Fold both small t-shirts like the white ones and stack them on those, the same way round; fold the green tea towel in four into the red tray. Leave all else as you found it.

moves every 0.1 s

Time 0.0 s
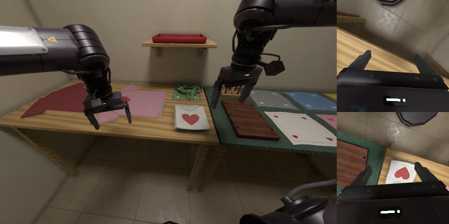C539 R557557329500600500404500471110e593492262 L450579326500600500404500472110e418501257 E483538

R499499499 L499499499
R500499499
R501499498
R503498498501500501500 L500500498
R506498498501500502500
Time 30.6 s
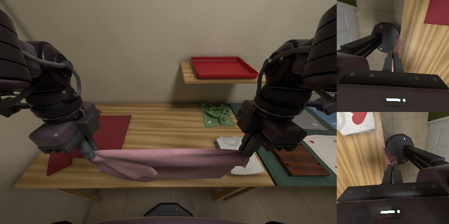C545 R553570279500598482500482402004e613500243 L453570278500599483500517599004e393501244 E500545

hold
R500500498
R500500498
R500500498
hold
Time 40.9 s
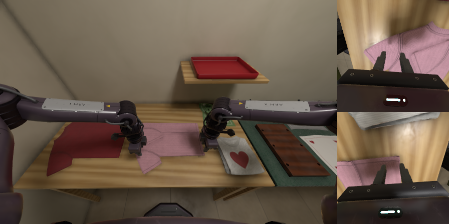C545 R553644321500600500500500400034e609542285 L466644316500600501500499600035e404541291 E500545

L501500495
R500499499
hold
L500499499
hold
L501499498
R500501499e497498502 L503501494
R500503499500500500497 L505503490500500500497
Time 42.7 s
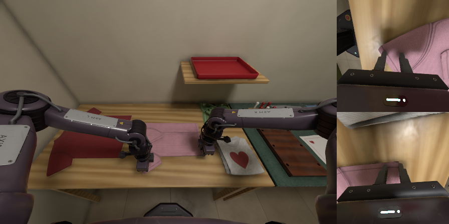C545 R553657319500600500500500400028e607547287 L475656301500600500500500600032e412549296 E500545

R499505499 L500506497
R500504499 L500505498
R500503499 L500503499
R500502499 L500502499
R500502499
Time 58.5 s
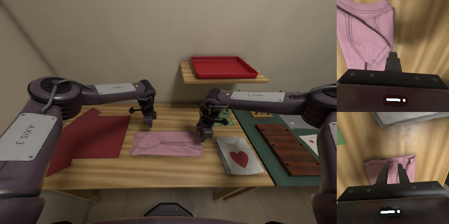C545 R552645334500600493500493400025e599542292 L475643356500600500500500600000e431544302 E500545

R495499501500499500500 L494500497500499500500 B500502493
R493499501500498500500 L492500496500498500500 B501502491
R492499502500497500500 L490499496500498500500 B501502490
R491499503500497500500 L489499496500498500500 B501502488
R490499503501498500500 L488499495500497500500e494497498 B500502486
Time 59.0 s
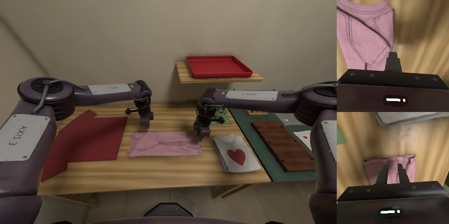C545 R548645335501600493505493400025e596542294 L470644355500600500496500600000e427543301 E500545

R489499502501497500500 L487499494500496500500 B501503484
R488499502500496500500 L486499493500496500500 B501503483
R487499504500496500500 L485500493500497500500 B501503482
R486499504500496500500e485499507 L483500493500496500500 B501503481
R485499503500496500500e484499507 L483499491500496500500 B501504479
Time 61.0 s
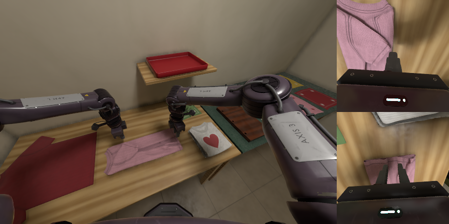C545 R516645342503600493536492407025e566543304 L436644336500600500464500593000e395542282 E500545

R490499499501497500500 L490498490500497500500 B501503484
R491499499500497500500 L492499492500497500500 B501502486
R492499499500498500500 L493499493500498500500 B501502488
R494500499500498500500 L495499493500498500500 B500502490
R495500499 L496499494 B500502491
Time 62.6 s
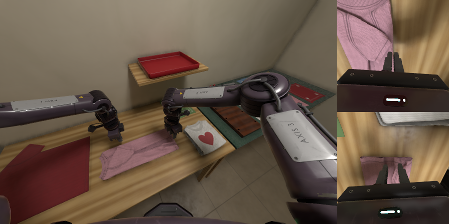C545 R511644339502600498556497417027e565541303 L435643333500600500473500596008e393541281 E500545

R505498489504484501503 L519498504500514500508
R504498489504485501500 L519499504500514500500
R504499490504485501500 L519498504501514500508
R504499491504484501500 L519498504501514500500
R503498491504484501503 L520499505500514501504
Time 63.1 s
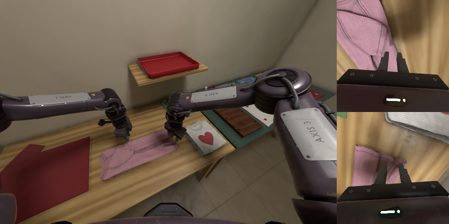C545 R513644334500600507578504438030e571538302 L445643336500600500500500600020e399540286 E500545

R503499492504484501500 L520499505500514501500e520497515
R503500492504484501500 L520499505500514500504e519496513
R503499493505485501500e507493497 L520499505500514500500
R501499494505484501503e506493497 L520499506500514500503
R501499495504484501500e504496498 L521498506500515500500
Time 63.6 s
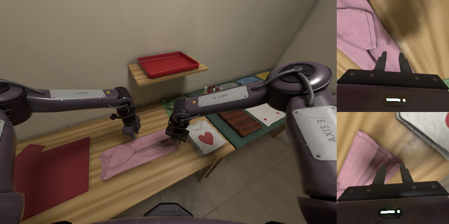C545 R513644331495599514593510465036e576534300 L456642339500600500527500596031e409539293 E500545

R501499496503485500500e504495498 L521499506500515500500
R501499496503486499500 L521500505500515500500
R500500496503486499503 L520500505500516500504
R500500496503486498500e503502500 L520500506501516500500
R500501496503486498500e504508501 L521501506501516500503
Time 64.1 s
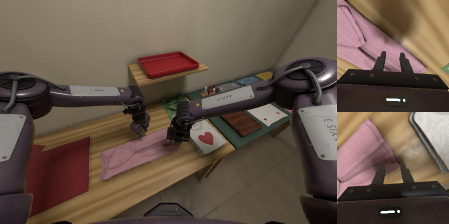C545 R514644329492598518599509493039e577532299 L467643343499600500554500584035e419538298 E500545

R500501497503486498500e503506501 L522501505500517500500
R501501498503486498503 L522501506500517500500
R500502497503486498500 L522502507500516500500
R499502497503485498500e499504501 L522503507500516500504
R499502497503485498500 L523503508500516499500
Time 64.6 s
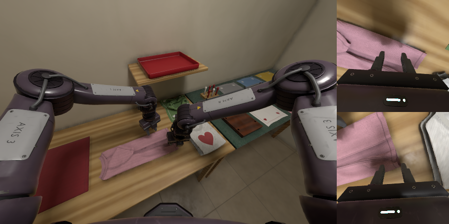C545 R513645328491597521598505518042e578533299 L478644346499600500576501565042e431539302 E500545

R499503497503486498500 L524503509500516499500
R498503498503488498500e501505501 L525504509500515500500
R498504499503489498503e503512502 L525505510501513500500
R498508499501493499500e502512502 L524508510501508500500
R498510500e496511503 L522511509500502500503
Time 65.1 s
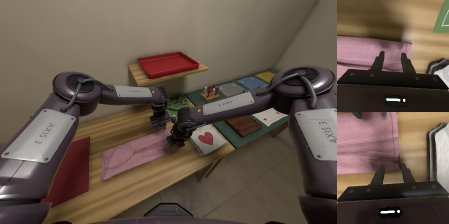C545 R512648327489597523591500542042e579537300 L493648353500600500591500541042e447542304 E500545

R497509500 L517510507e523521502
R497506500 L512507505
R499503499 L505504501
hold
L499499499501500500500
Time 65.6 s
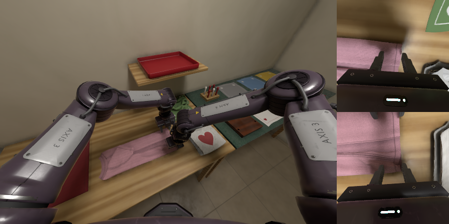C545 R511651328489597523591500542045e578539300 L499651355500600499591501541045e454548304 E500545

hold
hold
hold
R498504499 L498504499
R497508500 L498510499
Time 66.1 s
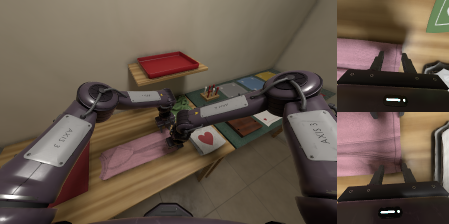C545 R511653328489597523591500541045e577539301 L498653356500600500591500541045e454548304 E500545

R497511500 L498512499
R498511499 L499511498
R499508498 L500508499
R500505498 L500506498500500500497
R500504499 L499504498500500500509e503510499
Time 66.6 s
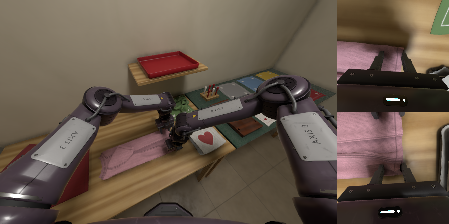C545 R511657328489597523591500542045e576543302 L498658356500600500591500541045e455552304 E500545

R500504499 L499504498e501511498
hold
L499504498
hold
L499504498500500500490
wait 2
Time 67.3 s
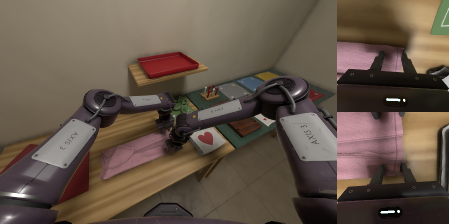C545 R510658329489597524591500542045e576543302 L498658356500600501591500541044e455554305 E500545

R500503499500500499490
R500502499500500499490
R500502499500500500490
hold
hold
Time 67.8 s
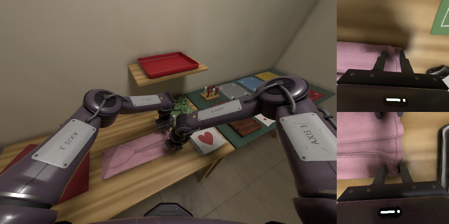C545 R510657328489596524591501542035e576544302 L498658357500600501591500541035e455554305 E500545

hold
R501503499500500499494 L499504498499500500494
hold
hold
hold
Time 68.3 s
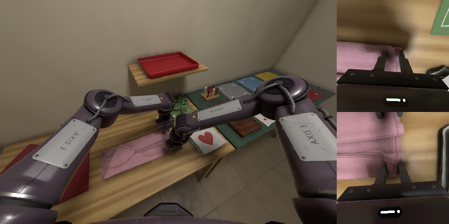C545 R510658328489596524591500542029e575544302 L498658357500600500591500541029e455554305 E500545

hold
hold
R501502499500500500493 L499504498500500500492
hold
R501502500500500499493
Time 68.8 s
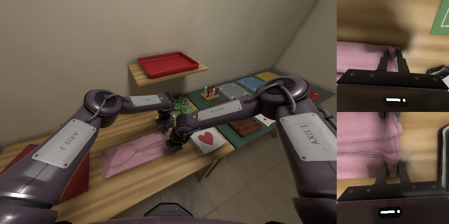C545 R510657328488596524591501542023e576544302 L498658357500600500591500541022e455554305 E500545

hold
hold
hold
R501502499500501500492 L499504498500500500492
hold
hold
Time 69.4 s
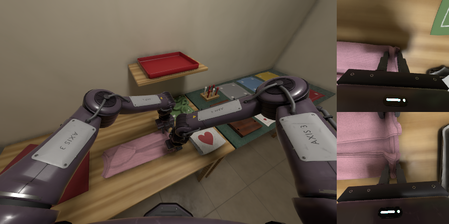C545 R510657328489596524591500541015e576544302 L498658357500600500591500542021e455554305 E500545

L499504497500500500504
hold
hold
R502502499500500499493 L499504497499500500492
R502502499500500499493 L499504497499500500492
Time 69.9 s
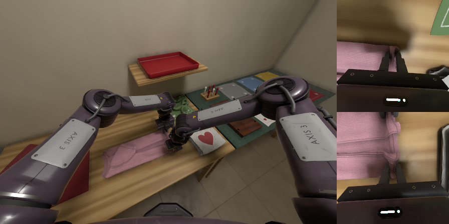C545 R510657328489596524591500541015e576544302 L498658356500600500591500542016e455554305 E500545

R501502499499500499493 L500504497499500500492
L500504498500500500493
R501502499500500500500
hold
hold
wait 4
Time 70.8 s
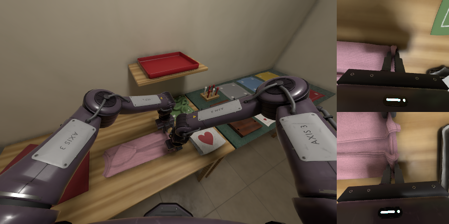C545 R510657328489596524591500541008e576544302 L498658356500600500591500542008e455554305 E500545

hold
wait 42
R501496499 L499498498
R500490499 L499491497
R497481498 L497481497500500500500
R495475496 L495474497
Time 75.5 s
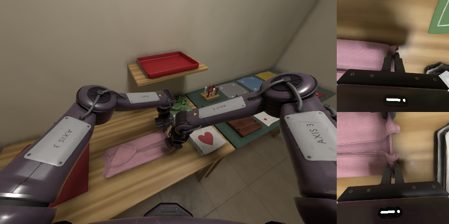C545 R510652327489596524591500541008e576541301 L497652355500600500591500541008e452551304 E500545

R493473495 L492472495
R491473494 L490473494
R488475493 L487474493
R486477493e490486499 L487476493
R485478492 L484478492
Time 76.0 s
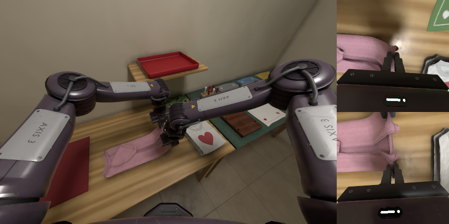C545 R504638325489596524591500541008e575533300 L491638353500600500591500541008e443541304 E500545

R483479491 L483480491
R481481490 L482482490
R481484490 L480484490
R482488491 L481487491
R484490492 L484490492
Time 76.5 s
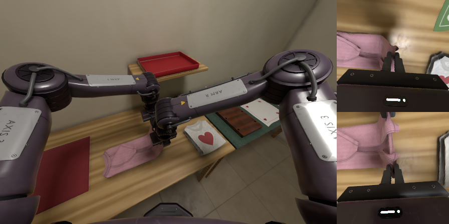C545 R494629320489597524591500541008e568528300 L481630348500600500591500541008e431535301 E500545

R487493493 L488493493
R492496494 L491495494
R496498496
L499499498
hold
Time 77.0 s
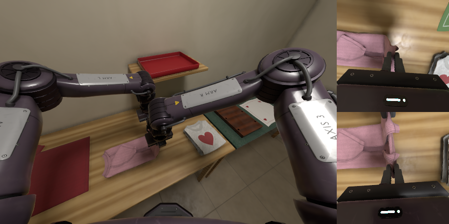C545 R491628319489597524591500541008e564528300 L478628346500600500591500541008e426533299 E500545

hold
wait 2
R501499499 L502499499
R502499498 L502499500
hold
hold
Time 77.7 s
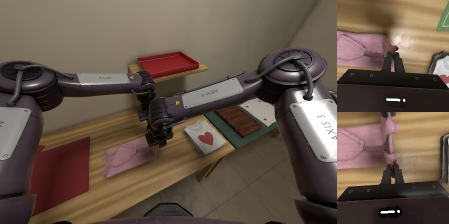C545 R491628319489596524591500541008e564528300 L478628347500600500591500541008e426533299 E500545

hold
B498503500
B494513500
B488526499
B482538499
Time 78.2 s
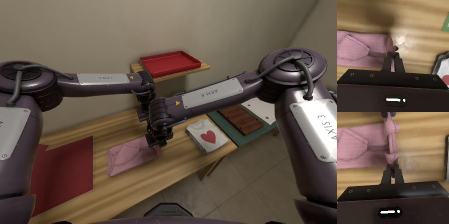C545 R490628318488596524591501541008e564527300 L477628346499600500591501541008e426533299 E500545

B478547500
B476552500
B476551500
B478547500
B482538500
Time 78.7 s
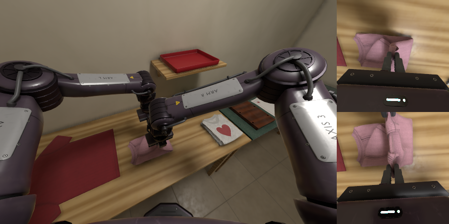C545 R491628319489596524591500541008e568528302 L479628347500600500591500541008e430533301 E500545

L504500500 B487527499
B493514500
R504500500
hold
hold
